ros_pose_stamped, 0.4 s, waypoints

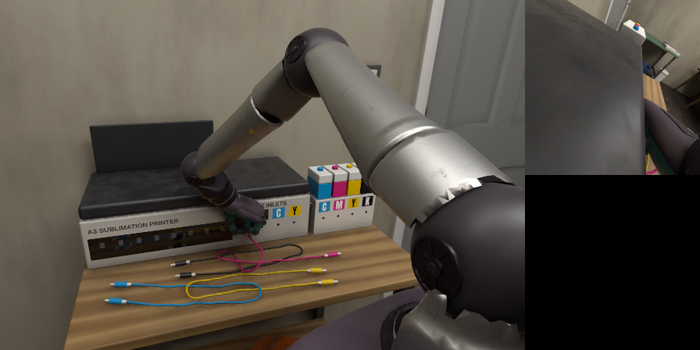R 645 -69 840, 17 -4 -98, -25 -97 0, 1, tips 14 35 105, 19 58 108, 6 45 63, -10 43 56, -22 42 51. Base. Camera -62 277 1296, 82 -45 -35, -48 -88 2
pose: {position: {x: 0.6447, y: -0.0691, z: 0.8403}, orientation: {x: 0.988, y: -0.126, z: 0.087, w: 0.009}}
gripper: {position: 0.0010}
thumb: {thumb_x: 0.0135, thumb_y: 0.0352, thumb_z: 0.1052}
index: {index_x: 0.0185, index_y: 0.0577, index_z: 0.1082}
middle: {middle_x: 0.0064, middle_y: 0.0447, middle_z: 0.0625}
ring: {ring_x: -0.0097, ring_y: 0.0429, ring_z: 0.0557}
little: {little_x: -0.0218, little_y: 0.0417, little_z: 0.0508}
base: {forward: 0.0000, left: 0.0000, turn_left: 0.000}

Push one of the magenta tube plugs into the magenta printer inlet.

pose: {position: {x: 0.6401, y: -0.0692, z: 0.8476}, orientation: {x: 0.988, y: -0.126, z: 0.085, w: 0.009}}
gripper: {position: 0.0069}
thumb: {thumb_x: 0.0157, thumb_y: 0.0314, thumb_z: 0.1060}
index: {index_x: 0.0185, index_y: 0.0631, index_z: 0.1079}
middle: {middle_x: 0.0064, middle_y: 0.0437, middle_z: 0.0655}
ring: {ring_x: -0.0097, ring_y: 0.0410, ring_z: 0.0577}
little: {little_x: -0.0218, little_y: 0.0407, little_z: 0.0528}
